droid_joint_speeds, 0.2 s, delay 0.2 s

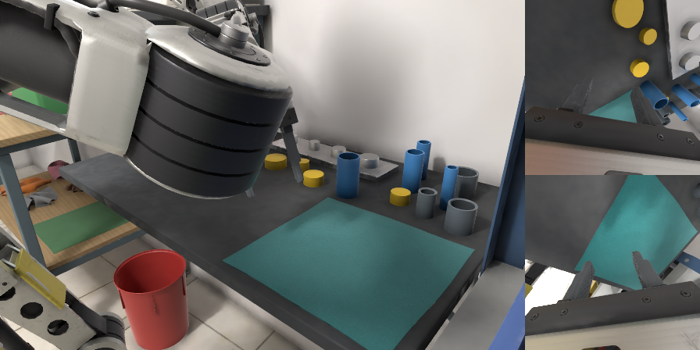R joints 62 28 -76 107 51 -103 1, 433 -106 101, 22 -16 -96, 92 -31 26, 60. L joints 101 25 -123 95 -91 48 -39, 495 75 102, 22 -17 -96, 91 -31 26, 60. Torso joints 404. Base. Camera 240 -572 335, 32 85 -41, 93 -37 -4

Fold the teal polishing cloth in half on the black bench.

[0.13, 0.24, 0.07, -0.37, 0.21, 0.44, -1.01, 0.45, 0.01, -0.37, 0.02, -0.07, -0.04, 0.21, 0.89, 0.45, 0.000, 0.000, 0.000, 0.00]
